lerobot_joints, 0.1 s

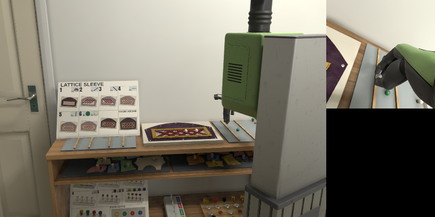R joints 12 26 105 -86 41, 523 -361 64, 2 -4 -100, 77 -64 4, 9, tips 15 35 125, 24 58 126, 6 59 125, -10 41 60. Torso joints 750. Base. Camera -551 701 548, 82 -51 -27, -53 -85 0
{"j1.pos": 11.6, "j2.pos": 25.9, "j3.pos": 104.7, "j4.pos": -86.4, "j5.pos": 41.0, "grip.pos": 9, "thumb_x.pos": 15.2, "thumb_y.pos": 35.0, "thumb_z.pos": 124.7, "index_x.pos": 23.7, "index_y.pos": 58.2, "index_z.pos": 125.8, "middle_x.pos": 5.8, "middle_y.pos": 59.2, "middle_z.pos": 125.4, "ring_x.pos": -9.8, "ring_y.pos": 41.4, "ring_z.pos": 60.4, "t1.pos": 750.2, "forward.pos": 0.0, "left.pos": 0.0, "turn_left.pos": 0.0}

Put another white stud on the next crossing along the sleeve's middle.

{"j1.pos": 9.5, "j2.pos": 23.0, "j3.pos": 110.0, "j4.pos": -87.4, "j5.pos": 37.0, "grip.pos": 0, "thumb_x.pos": 14.8, "thumb_y.pos": 39.1, "thumb_z.pos": 123.6, "index_x.pos": 23.8, "index_y.pos": 55.4, "index_z.pos": 125.6, "middle_x.pos": 6.2, "middle_y.pos": 57.3, "middle_z.pos": 124.6, "ring_x.pos": -9.8, "ring_y.pos": 41.0, "ring_z.pos": 60.8, "t1.pos": 750.2, "forward.pos": 0.0, "left.pos": 0.0, "turn_left.pos": 0.0}
